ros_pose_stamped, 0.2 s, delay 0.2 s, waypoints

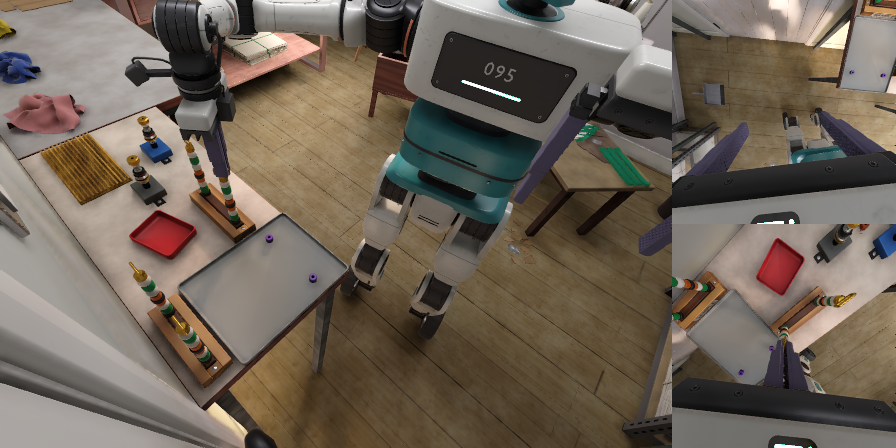R 413 -392 200, 0 0 -100, -88 -48 0, 3. L 380 160 393, 0 0 -100, 0 -100 0, 128. Base. Camera 742 9 667, -56 -25 -79, -49 87 8
right_pose: {position: {x: 0.4131, y: -0.3919, z: 0.2000}, orientation: {x: 0.859, y: -0.512, z: -0.002, w: 0.000}}
right_gripper: {position: 0.0031}
left_pose: {position: {x: 0.3799, y: 0.1596, z: 0.3934}, orientation: {x: 1.000, y: 0.001, z: 0.000, w: 0.000}}
left_gripper: {position: 0.1280}
base: {forward: 0.0000, left: 0.0000, turn_left: 0.000}

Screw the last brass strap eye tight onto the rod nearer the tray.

right_pose: {position: {x: 0.4133, y: -0.3939, z: 0.1991}, orientation: {x: 0.768, y: -0.640, z: -0.002, w: 0.000}}
right_gripper: {position: 0.0000}
left_pose: {position: {x: 0.3802, y: 0.1590, z: 0.3931}, orientation: {x: 1.000, y: 0.001, z: 0.000, w: 0.000}}
base: {forward: -0.0001, left: 0.0000, turn_left: 0.000}
